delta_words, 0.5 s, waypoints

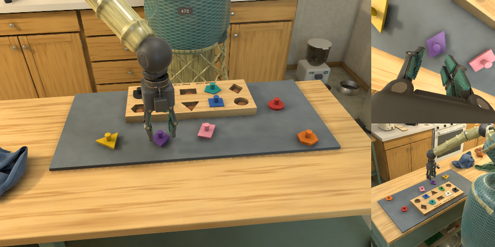R -85 569 732, -1 100 0, 97 1 24, 50. Base. Camera 645, -1 60 80, 100 2 0

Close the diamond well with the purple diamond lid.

R left 7 down 29 away 29 tipaway 0 close 16 B500500500
